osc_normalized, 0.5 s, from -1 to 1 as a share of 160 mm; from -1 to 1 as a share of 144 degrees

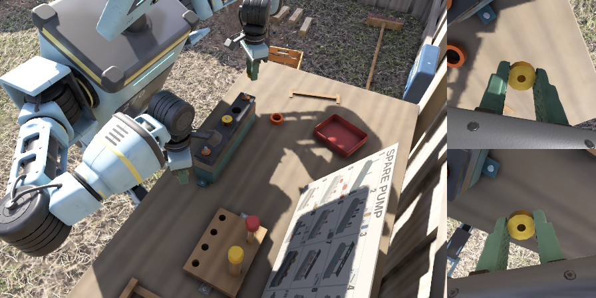R 390 -183 116, 0 0 -100, 71 -71 0, 27. L 345 244 123, 0 0 -100, -77 63 0, 27. Base. Camera 735 -527 784, -35 53 -77, 84 54 -1

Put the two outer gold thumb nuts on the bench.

[-0.017, -0.208, -0.463, -0.002, 0.001, -0.115, 1.00, -0.042, 0.129, -0.502, -0.003, 0.002, -0.113, 1.00, 0.000, 0.000, 0.000]
